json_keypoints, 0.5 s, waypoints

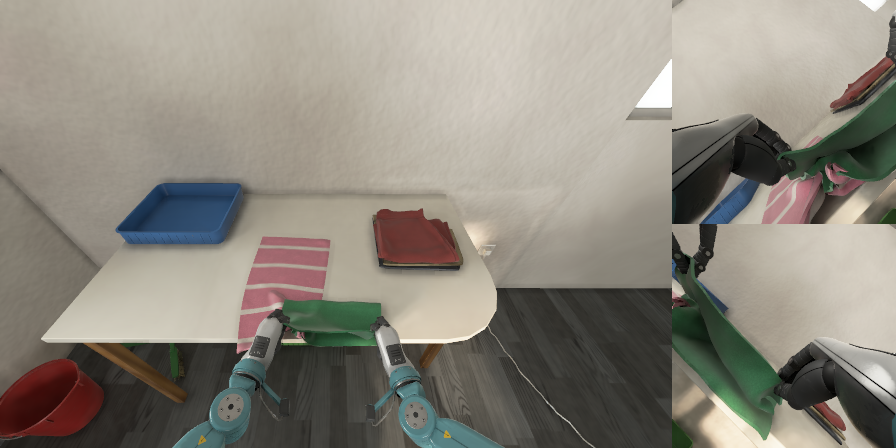R 418 -107 52, 66 11 -74, 73 13 67, 0, tips 15 47 121, 21 55 126, 6 54 124. L 420 135 86, 66 -12 -74, -73 13 -67, 0, tips 17 -46 122, 22 -55 126, 6 -52 123. Base. Head 0 42. Camera 113 0 711, 74 0 -67, 0 -100 0
{"right": {"points": [338.4, -120.2, 141.0, 410.3, -108.0, 45.2, 424.9, -105.4, 58.5], "thumb": [14.9, 47.0, 121.3], "index": [21.5, 55.2, 125.7], "middle": [5.6, 53.7, 124.2]}, "left": {"points": [340.9, 149.2, 175.5, 412.6, 136.5, 79.6, 427.3, 133.9, 93.0], "thumb": [17.3, -45.5, 122.1], "index": [22.4, -54.9, 125.6], "middle": [5.6, -51.6, 123.5]}, "base": [0.0, 0.0, 0.000], "head": [0.000, 0.734]}

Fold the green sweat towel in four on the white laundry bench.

{"right": {"points": [330.4, -120.2, 124.8, 402.4, -108.0, 29.0, 417.0, -105.5, 42.4], "thumb": [20.5, 75.8, 103.7], "index": [19.3, 29.9, 112.0], "middle": [4.8, 43.6, 118.5]}, "left": {"points": [334.6, 150.0, 165.1, 406.4, 137.3, 69.3, 421.0, 134.7, 82.7], "thumb": [20.2, -75.9, 104.2], "index": [19.6, -30.3, 112.6], "middle": [5.2, -42.2, 118.3]}, "base": [-1.0, 0.0, 0.000]}
